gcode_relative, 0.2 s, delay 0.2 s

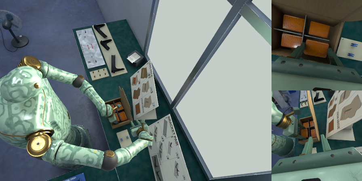R 555 -194 999, 1 79 -61, 100 -1 0, 28. L 454 -67 867, 31 0 -95, -1 -100 -1, 75. Base. Camera 309 -537 2177, 26 42 -87, 92 -38 9

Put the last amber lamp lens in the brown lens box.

T2 G91 G1 X0.7 Y2.3 Z-8.3 A0.0 B0.0 C0.0 S73.4
